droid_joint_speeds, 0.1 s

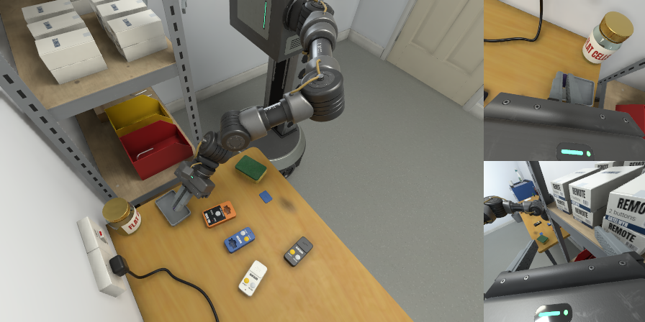R joints 85 32 -46 133 -64 -20 -57, 477 -6 370, 46 85 -27, 88 -47 1, 110. L joints 96 54 -115 84 -30 -25 -57, 729 474 77, 76 12 -64, 17 -99 1, 8. Torso joints 595. Camera 764 848 772, -33 -47 -82, -83 56 1

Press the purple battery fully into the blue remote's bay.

[0.01, 0.00, 0.00, 0.01, 0.00, 0.00, 0.01, 0.00, 0.04, -0.09, 0.13, 0.08, -0.68, -0.51, 0.80, 1.00, -0.002]
